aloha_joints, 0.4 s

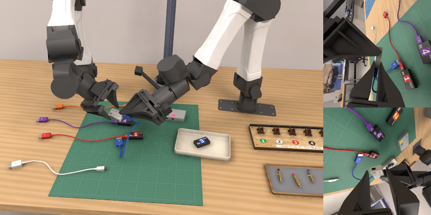R joints 20 5 110 57 48 -37, 295 -113 96, -13 66 -74, -83 33 44, 40. L joints 55 3 146 -34 94 101, 291 -77 96, 59 -70 -41, -38 21 -90, 11. Camera 921 162 610, -79 -16 -60, -19 98 0
[0.952, 0.046, 2.540, -0.592, 1.649, 1.757, 0.15, 0.357, 0.086, 1.917, 0.999, 0.845, -0.638, 0.53]

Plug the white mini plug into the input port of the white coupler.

[0.952, 0.046, 2.540, -0.592, 1.650, 1.757, 0.02, 0.264, 0.125, 1.797, 1.102, 0.845, -0.603, 0.50]
